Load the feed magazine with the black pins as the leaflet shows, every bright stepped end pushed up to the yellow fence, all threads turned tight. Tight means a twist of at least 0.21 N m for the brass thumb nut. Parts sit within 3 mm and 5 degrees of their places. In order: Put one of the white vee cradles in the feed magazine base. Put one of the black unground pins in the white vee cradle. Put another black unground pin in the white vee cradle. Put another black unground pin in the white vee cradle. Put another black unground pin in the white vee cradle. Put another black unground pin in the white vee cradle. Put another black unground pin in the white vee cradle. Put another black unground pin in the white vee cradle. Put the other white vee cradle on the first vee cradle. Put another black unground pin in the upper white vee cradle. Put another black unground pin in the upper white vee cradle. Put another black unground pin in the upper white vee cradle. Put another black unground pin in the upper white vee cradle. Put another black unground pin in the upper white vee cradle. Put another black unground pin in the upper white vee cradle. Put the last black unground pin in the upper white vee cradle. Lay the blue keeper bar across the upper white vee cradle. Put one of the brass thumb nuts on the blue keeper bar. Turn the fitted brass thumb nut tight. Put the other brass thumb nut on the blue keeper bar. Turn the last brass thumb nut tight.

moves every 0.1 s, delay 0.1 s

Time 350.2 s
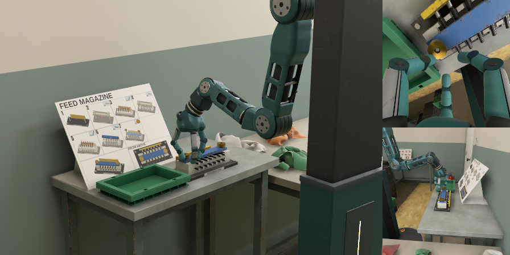C515 R494655732500600500595499470043t500472651i527516652m473515652e554611679

R504501519
R510501516
R515500510
R517499504t500503499
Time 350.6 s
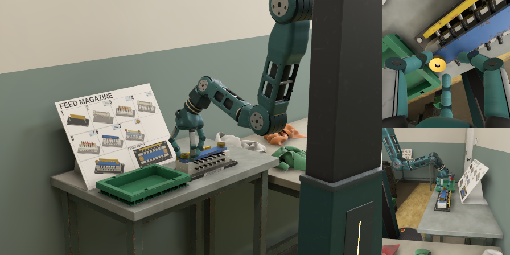C515 R494655739500600500595500470049t500464653i527516652m473515652e552610683

R517499496t500504499
R515500490t500506499
R511501484t500507498
R505501478t500508498
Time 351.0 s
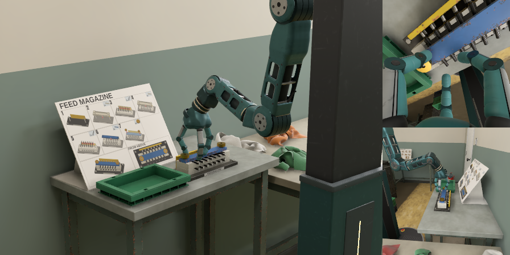C515 R501655740500600501595500469049t500463654i527516652m473515652e555611681

R496500475t500506498
R488500479
R482501488t500498501
R481501497t500497501
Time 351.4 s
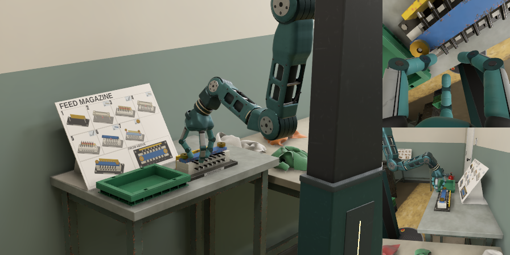C515 R501655732500600501595500469043t500473651i527516652m473515652e557612676

R483500507t500496501
R487500512t500496501
R492499515t500495502
R498499519t500495502
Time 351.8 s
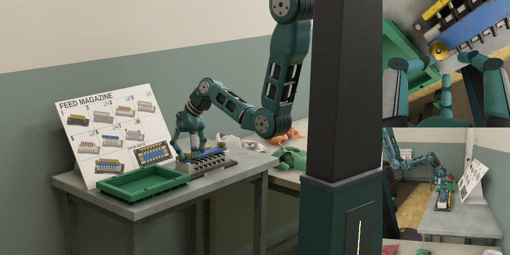C515 R494655733500600500595500470044t500471651i527516652m473515652e554611679

R505500519
R509501517
R506500513t500503499
R498499509
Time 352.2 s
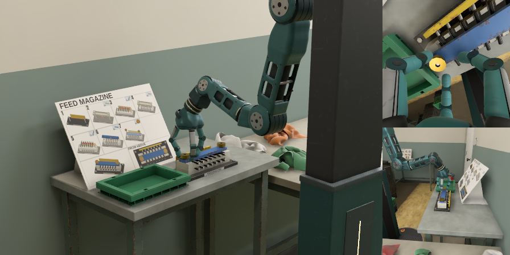C515 R494655740500600500595500470048t500465654i527516652m473515652e552610683

R489499498t500503499
R484500489500497500500
R487501489500482500500
R495500496500465500500
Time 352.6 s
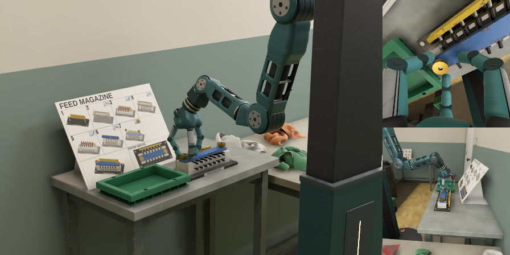C515 R491655740500600500596500471046t500468652i527516652m473515652e550610685

R500499500500455500500
R501500501499453500500
R500500501499453500500
R499500501499454500500
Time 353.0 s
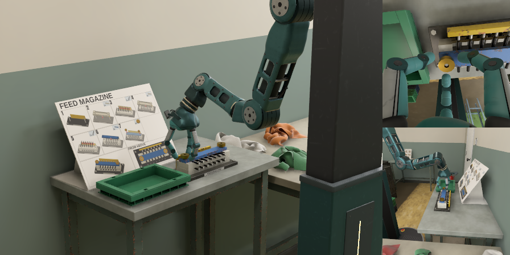C515 R490655738501600501596499526046t500469652i527516652m473515652e546607691

R499500500500454500500
R499500500500456500500
R500499500499471500500
hold
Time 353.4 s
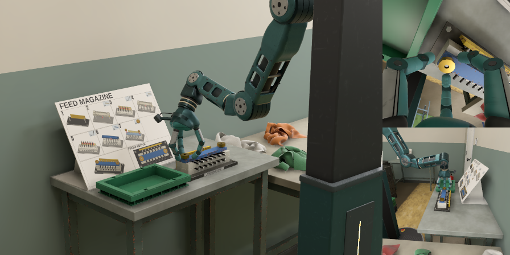C515 R490655738500600501561499579046t500469652i527516652m473515652e540603699

hold
hold
Rt500503500i498499500m502499500
Rt500508500i493496500m506496500
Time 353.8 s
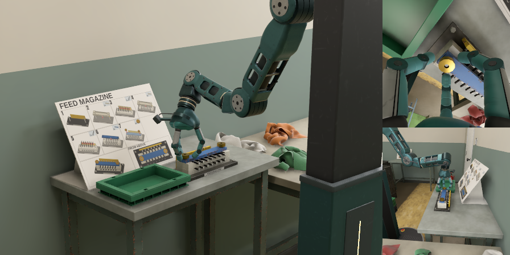C515 R490655738500600500553500585046t500469652i527516652m473515652e539601701

Rt500512500i490494500m510494500
Rt500512500i490494500m510494500
Rt500505500i493496500
Rt500505497i492496496m507496496
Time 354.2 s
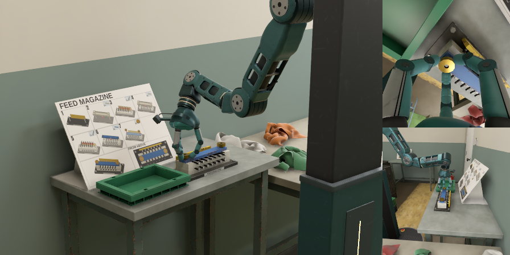C515 R490655739500600500553500585026t500480653i519511653m481511653e539601701

Rt500514492i482489489m518490489
Rt500522487i473484480m526485481
Rt500519490i476486484m523487485
R500499499t500514493i482489489m517490490
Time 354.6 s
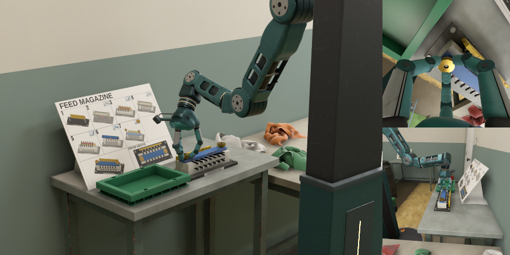C515 R490655739500600500553500585022t500481652i518510652m483510651e539601701

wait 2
Rt500515492i481488488m519489489
Rt500514493i482489489m517490490
R500499499500503500500t500515492i481488488m518489489
R500499499500517500500t500517491i478487486m521487487
R500499499501532500500t500519489i475485483m524486484
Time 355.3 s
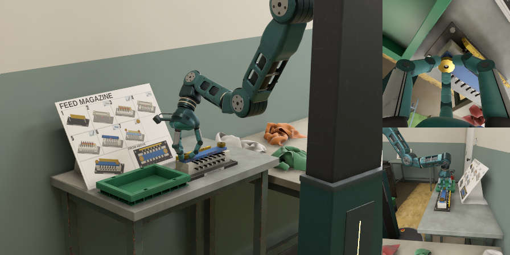C515 R490655739500600500556500583023t500481651i518510652m483510651e539602701

R500499499501541500500t500521489i475485483m525485483
R500499499500543501500i475485483
R500499499500543501500i475485483
R500499499500543500500
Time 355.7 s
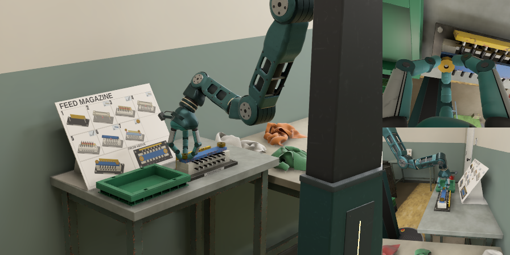C515 R490655739500600500592500540022t500481651i517510651m483510651e544606694

R500499499501543500500
R500499499501543500500
R500499499501543500500
R500499500501541500500
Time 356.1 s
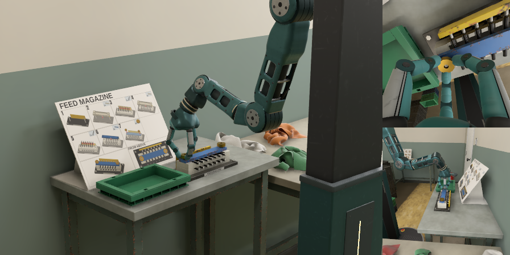C515 R490655739500600500598499481022t500481651i517510651m483510651e549609686

R500499500501527501500
hold
Rt500518490i478486485m521487486
Rt500516492i480487488m519488489
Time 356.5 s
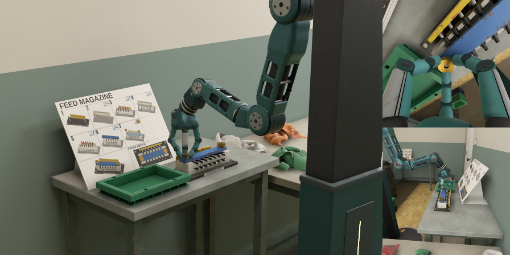C515 R490655739499600500588501452022t500481651i517510651m483510651e550610683

Rt500519490i478486485m521487486
Rt500521489i475484483m524485484
R500498500i475484484m524485484
Ri475484484m524485484
Rt500515492i482488489m517489489
Rt500514493i483488490m516489490
Ri483488490m516489490
Ri483488490m516489490
Rt500508497i491494496m508494496
Rt500500499i499500500m501500500
Rt500499500i501500500m499500500
Rt500499500i501501500m499500500
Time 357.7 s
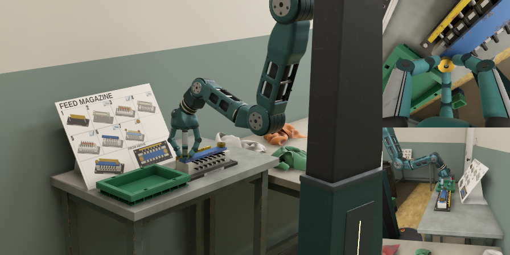C515 R490655739500600500588501452024t500480652i518510652m482510652e550610683

Rt500498500i501501499m499501499
R500500499t500497500i502501499m498501499
Ri502501499m498501499
hold
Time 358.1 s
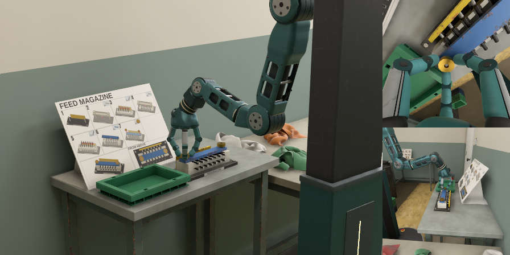C515 R490655739499600501588501452030t500476652i521512652m480512651e550610683

Rt500498500i502501501m498501501
Rm498501501
R500500500500495499500t500498500i502501501m498501501
R500500500500485499500
R500500501500471500500
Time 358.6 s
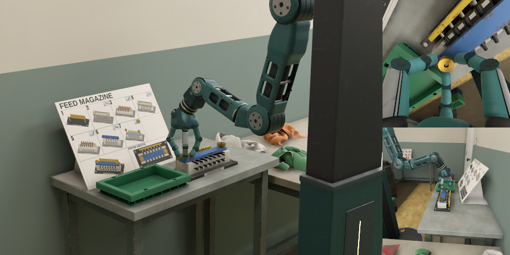C515 R490655738500600501590500456036t500474652i523513652m478513652e550610683

R501500501499458500500
R500499501499449500500
R500499501500446500500
R499500501500446500500
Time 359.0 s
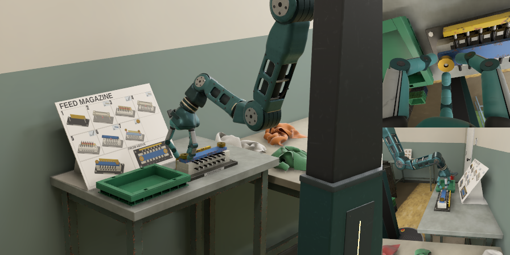C515 R490655738500600500599500515036t500473652i523513652m477513652e548608688

R499500501499447500500
R499500500499452500500
R500499500499462500500m499501500
R500499500500476500500
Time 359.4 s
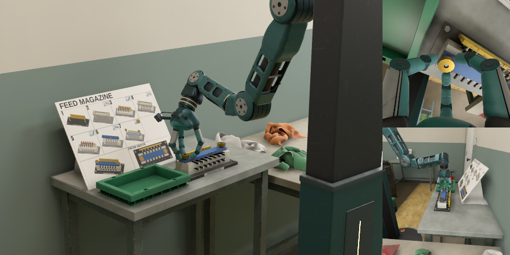C515 R490655739500600500565500576037t500473652i523513652m477513652e542604698

R500499500500489500500
hold
hold
hold
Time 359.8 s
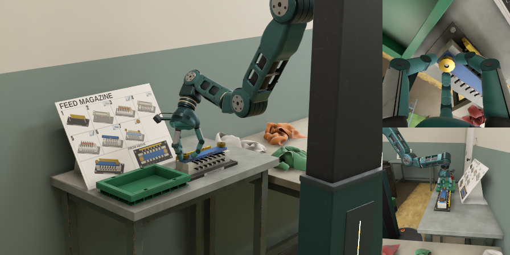C515 R490655738500600500553500585037t500473652i523513652m476514652e539602701

hold
R500501501
R500501501
R500501501
hold
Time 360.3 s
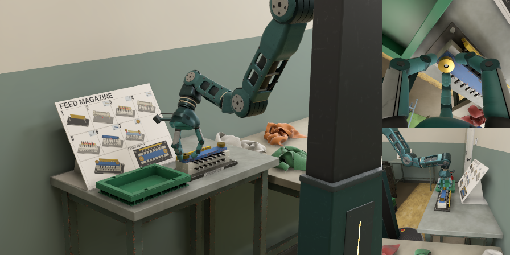C515 R490655739500600500553500585037t500473652i523513652m476514652e539602701

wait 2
Rt500504500i495497500m504498500
Rt500510500i490494500m509495500
Rt500511501i490494500m510494501
Rt500501500i496498499m503498499
Rt500508495i487492492m512493493
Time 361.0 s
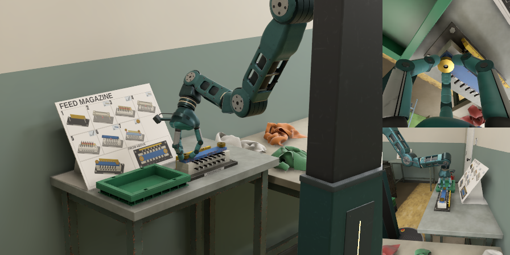C515 R490655739500600500553500585025t500479653i518510654m481511653e539601701

Rt500517489i477486483m522487484
Rt500522487i473484480m526485481
Ri474485482m525485483
Rt500521489m524486484
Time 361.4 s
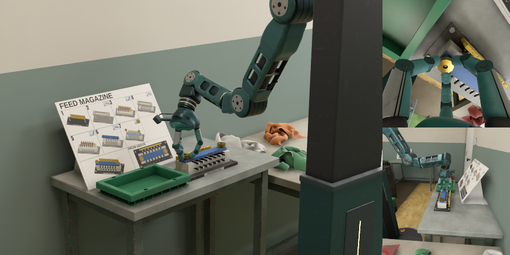C515 R490655739500600500553500585022t500480651i516509652m483510651e539602701

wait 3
R500499499500506500500
R500499499500517500500
R500498499500526500500
R500499499500529500500
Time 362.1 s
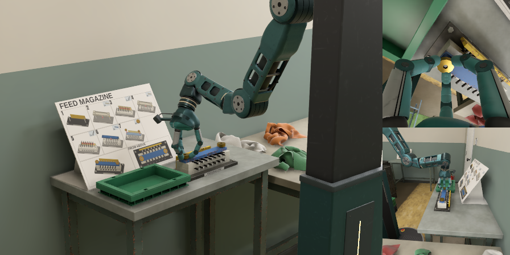C515 R490655739500600500561500579022t500480651i516509651m483510651e540602700

R500499499500529500500
R500498499500529500500
R499499499501530500500i475484483m524485484
R499499499501530501500i476484483m524485484
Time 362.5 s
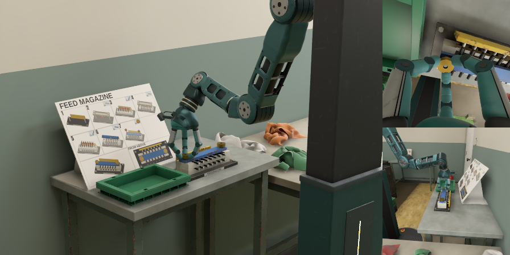C515 R490655739500600500588500548022t500480651i516509651m483510651e544606695

R499498500501529501500i476484483m524485484
R499498500500529500500i476484483m524485484
R499499500500526500500i476484483m524485484
R499499500501519500500i476484483m524485484
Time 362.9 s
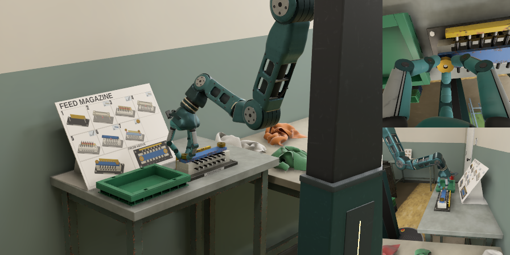C515 R490655739500600500600500510022t500480651i516509651m483510651e548608689

R499498500501513500500i476484483m524484484
R499498500500511500500i476484483m524484484
R499499500500510500500i476484483m524484484
R499499501501510500500i476484483m524484484
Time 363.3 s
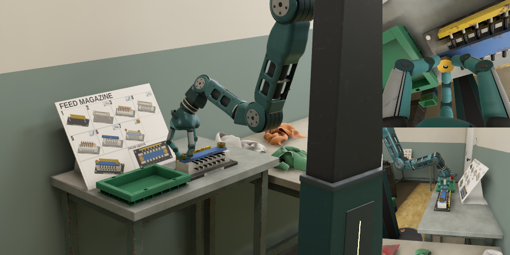C515 R490655739500600500599500488022t500480651i516509652m483510651e549609686

R499498501501509500500i476483483m524484484
Ri476483483m524484484
Ri476483483m523484484
Ri476483483m523484484
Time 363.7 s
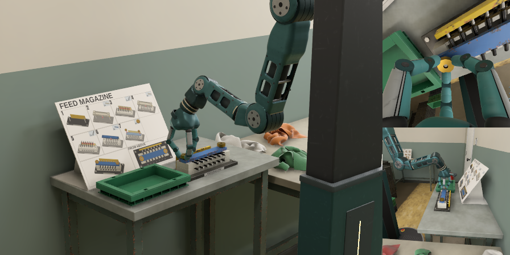C515 R490655739500600500598500478022t500480651i516509652m483510651e549610685

Ri476483483m524484484
Rt500511495i487491493m513491493
Rt500501500i499500500m501500500
R499499501t500499500i501500500m499500500
Rt500498500i501500500m499501500
Rt500498499i501500499m499500499
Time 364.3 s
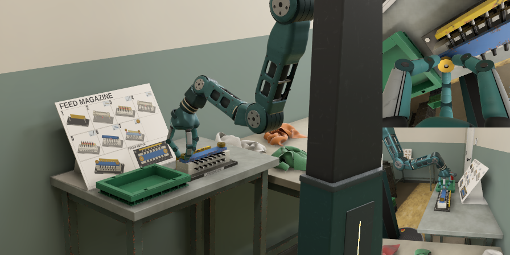C515 R490655739500600500598500478026t500479652i518510653m481511652e549609685

Rt500497500i501501499m499501499
Rt500498500i502501499m498501499
Ri502501500
hold
Rt500499501i503502501m499501501
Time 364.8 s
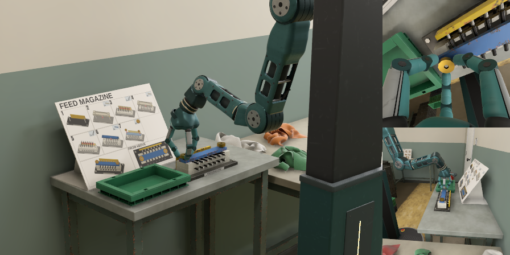C515 R490655739500600500597500477032t500476651i520512652m478513651e549609685

Rt500498501
Rt500498501m499501501
Rt500498500
Ri501501500
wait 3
R500500499
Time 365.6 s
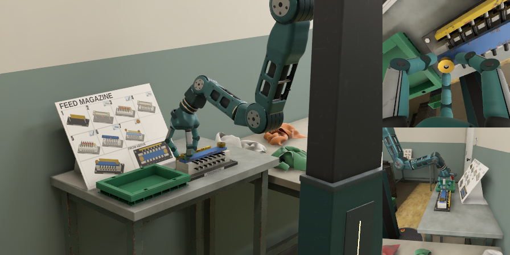C515 R490655739500600500597500477037t500473652i524514652m477513652e549609685

hold
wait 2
R501500500500488500500
R501500500500474500500
R500499501500460500500
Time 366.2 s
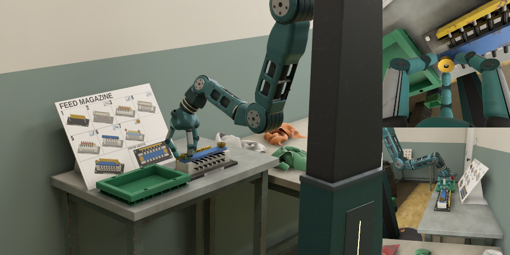C515 R490655738500600500599500488037t500473652i524514652m477513652e549609685

R500499501499450500500
R499499501499444500500
R500500501499444500500
R500500500499453500500
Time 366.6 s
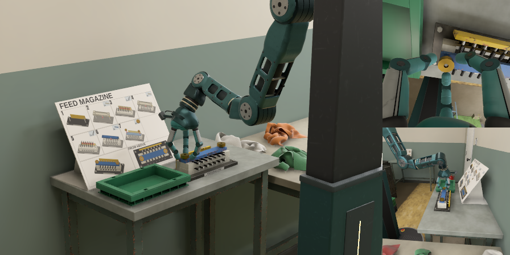C515 R490655739500600500583500555037t500473652i524514652m477513652e545606694

R500499500499465500500
R499499500500480500500
hold
hold
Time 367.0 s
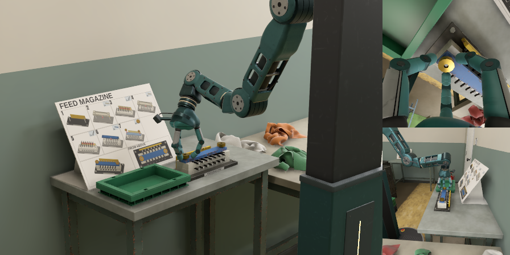C515 R490655739500600500553500585037t500473652i524514652m477513652e539602701

hold
Rt500505500i495497500m505497500
Rt500511500i490494500m510495500
Rt500511500i490494500m510494500
Rt500503499i496497498m504497498
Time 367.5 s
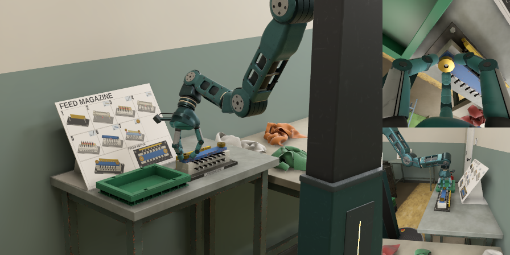C515 R490655739500600500553500585028t500478652i520511653m481511653e539601701

Rt500510494i486492491m514492491
Rt500519489i476486483m524486483
Rt500522488i473484481m527484481
hold
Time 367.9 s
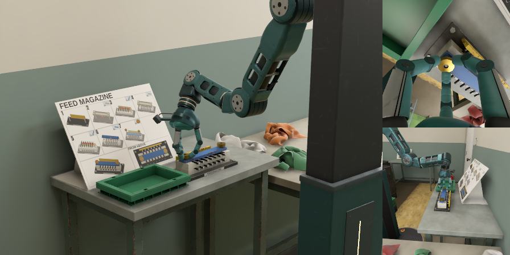C515 R490655739500600500553500585023t500480652i517510652m483510652e539602701

Rt500518490i477487485m524486484
Rt500513493i482490489m519489488
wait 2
R501499500500506500500m519489489
R501499500500517500500
R501499500500525500500t500515493i481489489m521488488
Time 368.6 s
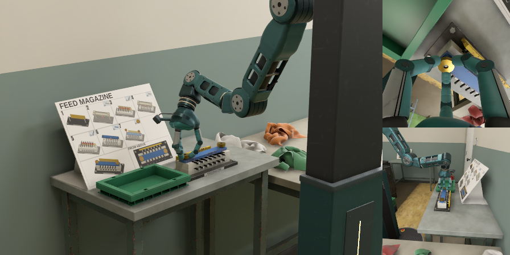C515 R490655739500600500555500583023t500480651i517510652m483510652e539602701

R501499499500529501500t500517491i478487486m523486485
R500499499500529501500t500520490i476486484m525485483
R499499499500529501500t500522489i475486484m525485483
R498499499500524500500t500523488
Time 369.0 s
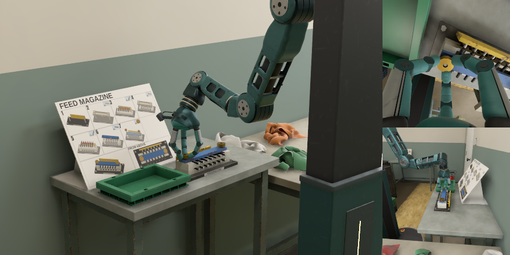C515 R491655739500600500581500558022t500479652i516509651m485509651e544605696

Rt500522488i476486484m524485483
R498499500500505500500
R498499500
hold
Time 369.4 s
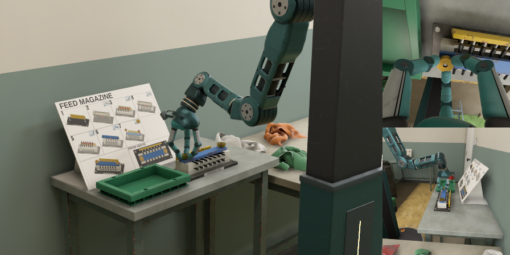C515 R491655739500600499591500540022t500479652i516509651m485509651e545606693

R499500500500500500500i477485484m524485483
Ri477485484m523485483
Rt500523488i477485484m523485483
Ri477485485m523484484
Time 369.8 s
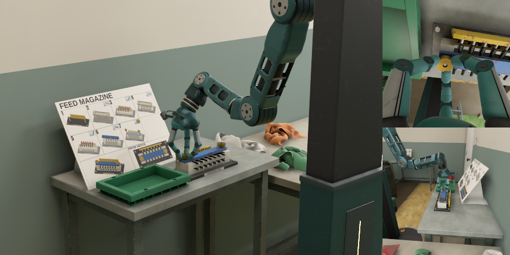C515 R491655739500600499591500541022t500478652i516509651m485509651e545606694

Rt500514494i486491492m515490492
Rt500502499i497498499m503498499
Rt500499500i501500500m499500500
Rt500499500i501501500m499501500
Rt500499499i501501499m499501499
Rt500498499i502501499m499501499
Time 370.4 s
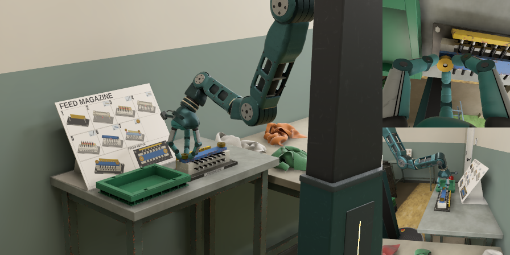C515 R491655739500600499591500541026t500476652i518510651m482510652e545606694

Rt500497500i502501500m499501499
Rt500499500
hold
hold
R500497500t500495501i506503501m493504501
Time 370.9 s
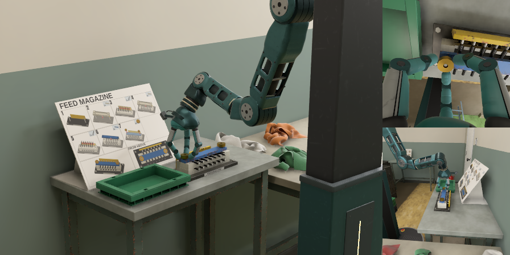C515 R490655739500600499592500540030t500474651i520511651m481511651e545606693

R500493499501501500500t500493501i508505501m491505501
R502486496i508504501
R507480492
R513474486
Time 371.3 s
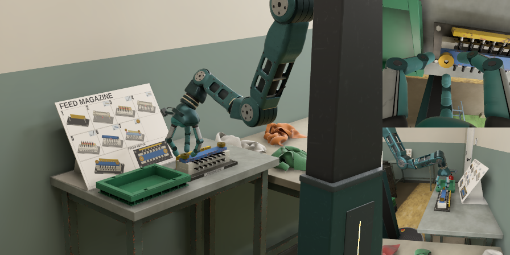C515 R491651738500600500592500539047t500468652i527516652m473516652e546607693

R518471482t500499500m499501500
R520473481
R519478482
R513486487
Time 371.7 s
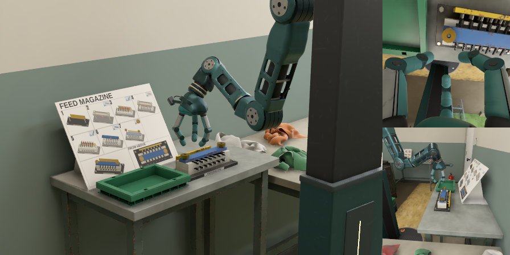C515 R498640731499600501592500539049t500467652i528516652m472516652e549609689

R507492493
hold
R500499499500500500500
R500500500
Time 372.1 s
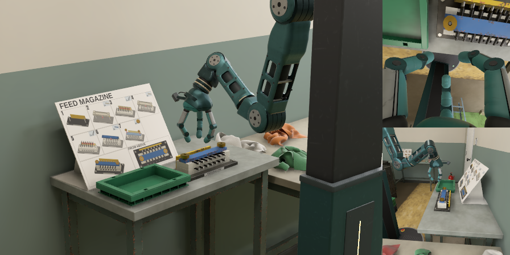C515 R501637728500600500592500539049t500467652i528516652m471517652e551610687

hold
hold
hold
hold
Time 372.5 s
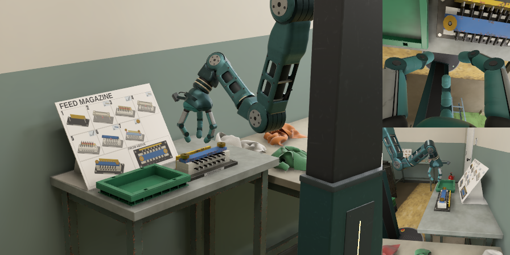C515 R501637728500600501592500539049t500467652i528516652m471517652e551610686

hold
hold
hold
hold
